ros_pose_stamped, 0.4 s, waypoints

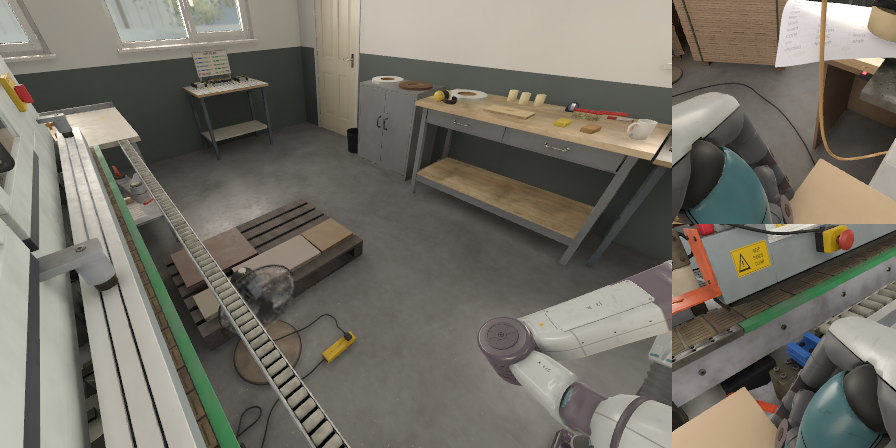R 724 -185 925, 57 33 -75, 49 -87 -1, 0, tips 30 55 100, 25 62 154, 9 54 93. L 813 271 929, 22 -42 -88, -74 -66 13, 0, tips 30 -55 100, 25 -66 156, 9 -55 93. Base. Camera 854 -600 1518, -61 -51 -61, -64 77 -2
right_pose: {position: {x: 0.7239, y: -0.1845, z: 0.9248}, orientation: {x: -0.905, y: -0.234, z: -0.342, w: 0.095}}
right_gripper: {position: 0.0000}
right_thumb: {thumb_x: 0.0296, thumb_y: 0.0547, thumb_z: 0.0998}
right_index: {index_x: 0.0254, index_y: 0.0617, index_z: 0.1543}
right_middle: {middle_x: 0.0088, middle_y: 0.0544, middle_z: 0.0930}
left_pose: {position: {x: 0.8134, y: 0.2709, z: 0.9287}, orientation: {x: 0.891, y: -0.381, z: 0.191, w: 0.156}}
left_gripper: {position: 0.0000}
left_thumb: {thumb_x: 0.0297, thumb_y: -0.0547, thumb_z: 0.0997}
left_index: {index_x: 0.0247, index_y: -0.0662, index_z: 0.1555}
left_middle: {middle_x: 0.0089, middle_y: -0.0546, middle_z: 0.0933}
base: {forward: 0.0000, left: 0.0000, turn_left: 0.000}

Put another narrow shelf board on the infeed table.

right_pose: {position: {x: 0.8086, y: -0.1896, z: 0.9525}, orientation: {x: -0.900, y: -0.248, z: -0.341, w: 0.108}}
right_index: {index_x: 0.0335, index_y: 0.0273, index_z: 0.1351}
left_pose: {position: {x: 0.8889, y: 0.2314, z: 0.9554}, orientation: {x: 0.886, y: -0.389, z: 0.190, w: 0.167}}
left_index: {index_x: 0.0330, index_y: -0.0272, index_z: 0.1355}
base: {forward: 0.0001, left: 0.0000, turn_left: 0.000}
